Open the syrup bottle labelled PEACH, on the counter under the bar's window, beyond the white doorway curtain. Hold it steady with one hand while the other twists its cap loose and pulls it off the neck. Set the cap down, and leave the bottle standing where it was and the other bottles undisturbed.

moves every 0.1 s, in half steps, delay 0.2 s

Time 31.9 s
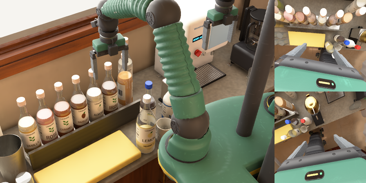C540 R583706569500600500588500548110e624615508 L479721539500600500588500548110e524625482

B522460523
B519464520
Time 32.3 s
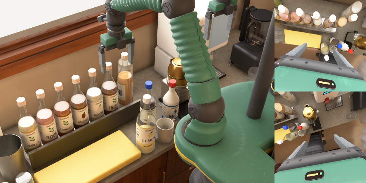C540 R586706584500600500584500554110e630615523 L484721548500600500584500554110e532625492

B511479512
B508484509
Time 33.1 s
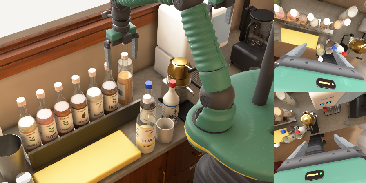C540 R587706597500600500581500559110e635615539 L487721554500600500581500559110e538625501

hold
hold
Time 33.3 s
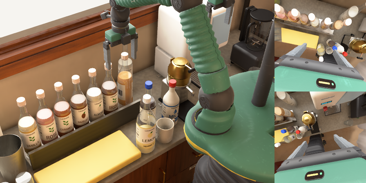C540 R586705596500600500581500559110e635615539 L487721553500600500581500559110e538625501

hold
hold
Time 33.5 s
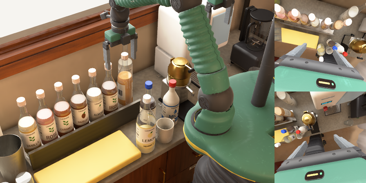C540 R586705597500600500581500559110e635615539 L487721554500600500581500559110e539625502

hold
hold
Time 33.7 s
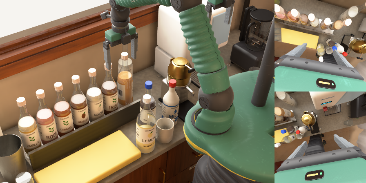C540 R586706597500600500581500559110e635615539 L487721554500600500581500559110e539625502

R499498499500500500482 L501498499500504500460
R493498499501498501500 L501498504500510500460
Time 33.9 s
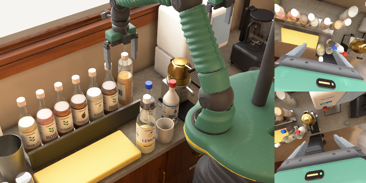C540 R587705597500600500581500559110e635615539 L487721554500600500581500559110e539625502

R477500500504492504500 L501498513500528500460
R459502501510486507500 L504498521500546500470
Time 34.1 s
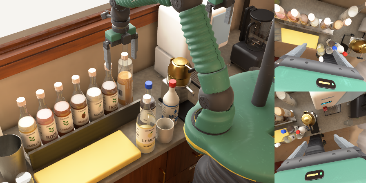C540 R586705597500600500581500559106e635615539 L487721554500600500581500558104e539625502

R432512502513480510500 L503500534500566500500
R409526502515476513500 L503504545500582500500
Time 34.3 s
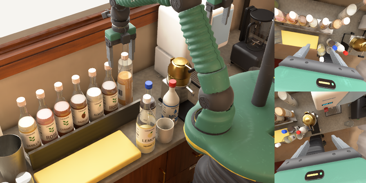C540 R584706597499600501580500561092e634615539 L487721555500600500586500551076e538625502

R392544505518472518500 L501510555500592500500
R383560504518470521500 L502514562500594500500
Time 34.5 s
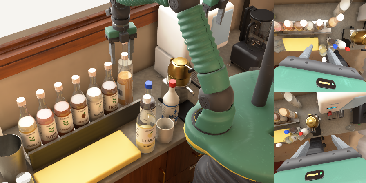C540 R575708597494600507574500568092e631616541 L487722560500600500597500522060e535628505

R378572502517468523500 L504518564503594500500
R376580502518468524500 L504518564503594500500
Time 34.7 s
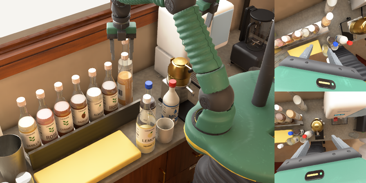C540 R566711598489599511568500573092e629616542 L487723565500600499600500497060e534630507

R376584502517466526500 L504518564501594501500
R377584501515466527500 L505520562501594501500
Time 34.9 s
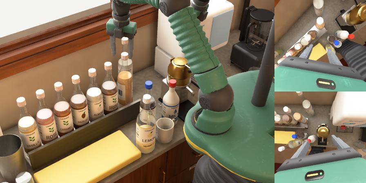C540 R550721598478596515557500582092e620620548 L487725573500600500590499456060e529636512

R378584499513468527500 L505520562501594501500
R380584498511468528500 L505520562501594501500
